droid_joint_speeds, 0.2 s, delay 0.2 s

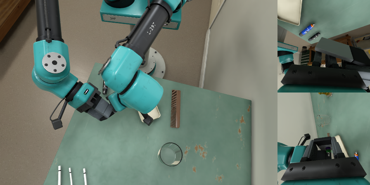R joints -9 51 60 42 50 -8, 811 -46 1050, 32 79 -52, 0 -55 -84, 43. L joints -20 61 44 10 85 64, 750 -16 1030, -22 -43 -87, 71 -69 16, 14. Camera 964 65 1588, -40 -2 -92, -12 99 3

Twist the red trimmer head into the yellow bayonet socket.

[0.00, 0.00, 0.00, 0.00, 0.00, 0.00, 0.65, 0.00, -0.01, 0.03, 0.01, -0.03, 0.00, 1.00]
